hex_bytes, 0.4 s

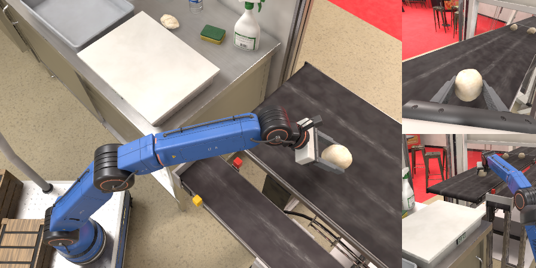R 371 1010 487, 78 62 -8, -11 1 -99, 72. Camera 2036, -4 86 50, 100 5 0

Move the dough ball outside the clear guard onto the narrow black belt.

72098C5FA7C577884C738
